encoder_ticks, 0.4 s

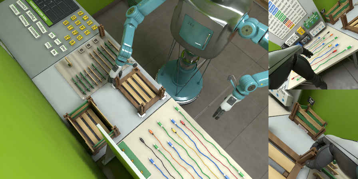R joints 52 29 -50 76 28 -67 45, 614 -225 101, 0 4 -100, 99 -14 0, 38, tips 15 20 124, 23 73 125, 6 73 126. L joints 34 92 -40 127 60 -53 47, 407 389 219, 0 0 -100, -100 0 0, 96, tips 15 12 123, 21 -106 124, 4 -106 125. Torso joints 411. Base. Camera 1031 268 1476, -29 -24 -92, -64 77 0
2641,2373,1481,2914,2367,1291,2563,38,15,20,124,23,73,125,6,73,126,2434,3096,1594,3492,2726,1443,2579,96,15,12,123,21,-106,124,4,-106,125,411,0,0,2048

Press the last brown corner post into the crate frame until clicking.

2658,2392,1496,2959,2387,1242,2558,41,16,18,124,23,75,125,6,75,126,2434,3096,1594,3493,2726,1443,2579,96,15,12,123,21,-106,124,4,-106,125,411,0,0,2048
